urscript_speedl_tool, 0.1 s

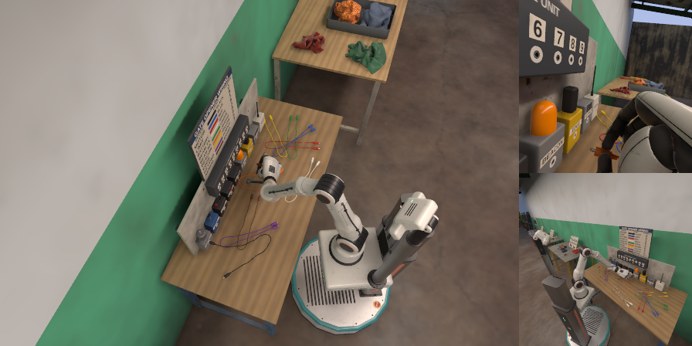R -90 1715 1039, -36 79 51, 36 -38 85, 0, tips 24 52 155, 26 80 157, 9 64 88, -15 62 79, -31 59 72. Base. Camera 1819, -5 87 50, 100 5 0

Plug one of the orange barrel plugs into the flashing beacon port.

speedl(in_tool([0.016, -0.031, 0.180, 0.05, -0.09, 0.00]), a=5)
rq_move(255)
set_thumb([0.000, 0.000, 0.000])
set_index([0.000, 0.000, 0.000])
set_middle([0.000, 0.000, 0.000])
set_ring([0.000, 0.000, 0.000])
set_little([0.000, 0.000, 0.000])
set_base([0.000, 0.000, 0.00])
